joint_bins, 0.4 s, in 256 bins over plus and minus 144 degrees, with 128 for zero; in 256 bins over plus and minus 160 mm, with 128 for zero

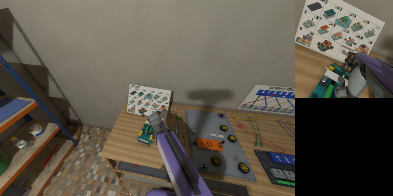R joints -25 79 44 -17 -44 53, 636 252 891, 2 25 -97, 97 -25 -4, 15, tips 17 24 104, 18 71 105, 7 36 86, -9 31 78, -18 32 70. Torso joints 691. Base. Camera 45 186 1680, 75 13 -65, 17 -99 0

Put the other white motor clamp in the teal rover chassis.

130 128 112 117 121 147 39 128 128 128 128 128 128 128 128 128 128 128 128 128 128 128 128 128 128 128
